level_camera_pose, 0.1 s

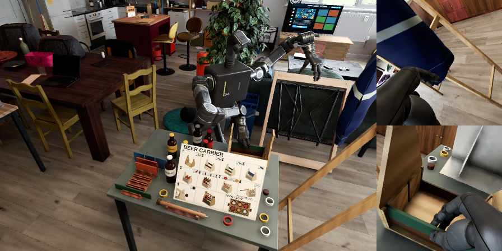R 389 910 1053, 37 93 -7, -23 2 -97, 1, tips 16 39 125, 24 55 126, 6 55 124, -10 43 56, -22 42 51. L 742 534 1274, 0 100 0, -43 0 90, 96, tips 15 12 123, 24 -105 124, 6 -106 125, -10 -40 66, -21 -39 60. Base. Camera 993, 1 59 81, 100 -1 0
R597727513537593493477502403001t500500500i500500500m500500500r500500500l500500500 L686633568500600500457500590096t500500500i500500500m500500500r500500500l500500500 B500500500

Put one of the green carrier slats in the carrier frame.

R597728513537593493477502403000t502513496i499493498m500495498l501499500 Li499500500l500499499
